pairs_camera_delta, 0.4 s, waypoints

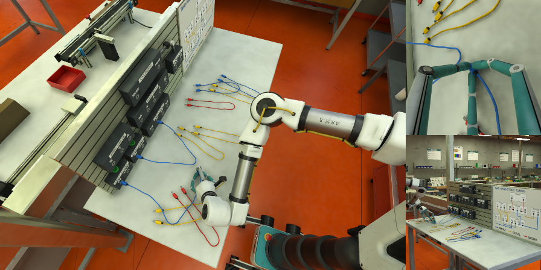R -18 173 918, -20 -26 94, 17 94 30, 9, tips 0 -13 201, 9 -2 196, -10 2 197. Base. Camera 899, 2 -49 -87

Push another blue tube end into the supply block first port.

position x=-3 y=-12 z=-30 rotation rx=+0.3 ry=-1.2 rz=-1.8 grip=-3 thumb thumb_x=+0 thumb_y=+9 thumb_z=-3 index index_x=-20 index_y=-3 index_z=-8 middle middle_x=+20 middle_y=-7 middle_z=-9 | base forward=+0 left=+0 turn_left=+0.0
